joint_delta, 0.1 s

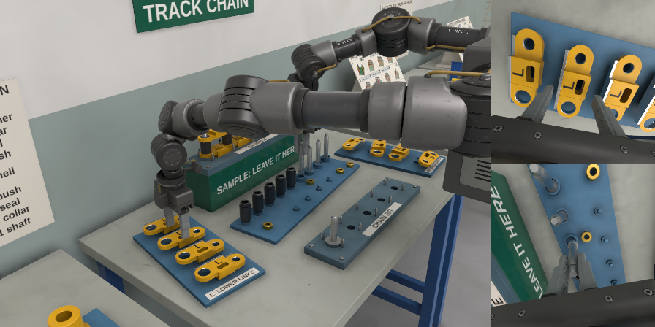R joints 98 -4 -125 53 -65 27 58, 643 -76 123, 1 0 -100, -100 -4 -1, 15. L joints 90 22 -128 39 -63 28 16, 671 403 67, 2 0 -100, -99 13 -2, 62. Torso joints 805. Base. Camera -113 947 667, 64 -65 -42, -73 -68 -4

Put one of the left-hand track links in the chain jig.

R523530569639474431586485 L501502502503500497501500 B500500500
